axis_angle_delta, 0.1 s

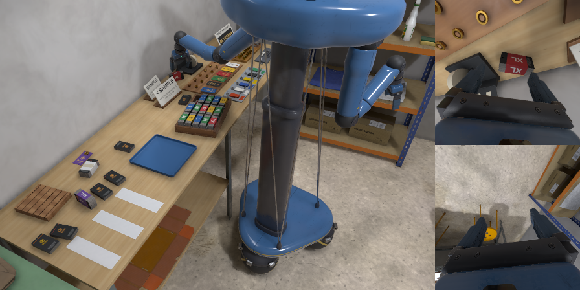R 396 -331 142, 30 -11 -95, 78 60 18, 94. L 176 857 94, 14 29 -95, -90 44 -1, 94. Base. Camera -1223 -500 1040, 61 47 -63, 59 -81 -3

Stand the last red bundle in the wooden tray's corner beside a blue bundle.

right position: 0.0 0.0 0.0
left position: -0.8 2.4 -0.2; rotation: 0.54 0.34 0.77 1.0
